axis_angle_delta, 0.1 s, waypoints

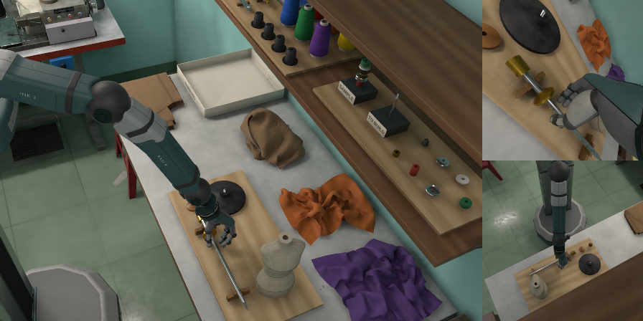R 628 -189 48, -24 -29 -93, 94 18 -30, 28, tips 15 25 125, 21 68 125, 4 68 125. Camera 410 -994 1317, 22 65 -73, 97 -25 7

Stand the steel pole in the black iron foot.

position: -0.1 -0.2 -0.5; rotation: -0.09 -0.17 -0.98 0.4; gripper: 2.8; thumb: 0.0 0.0 -0.1; index: 0.0 0.0 0.0; middle: 0.0 0.0 0.0
